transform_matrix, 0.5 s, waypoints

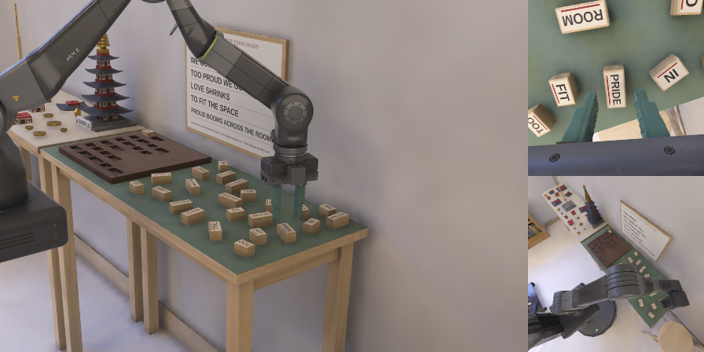R 545 -374 799, 0 0 -100, 96 -29 0, 38. Base. Camera -294 -1294 1324, 60 72 -34, 77 -63 3
matrix: 0.292 0.957 0.002 0.545 0.957 -0.292 0.000 -0.374 0.000 0.001 -1.000 0.799; gripper: 0.038
base: 0.000 0.000 0.000

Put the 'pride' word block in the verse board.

matrix: 0.292 0.957 0.001 0.543 0.957 -0.292 0.000 -0.374 0.001 0.001 -1.000 0.765
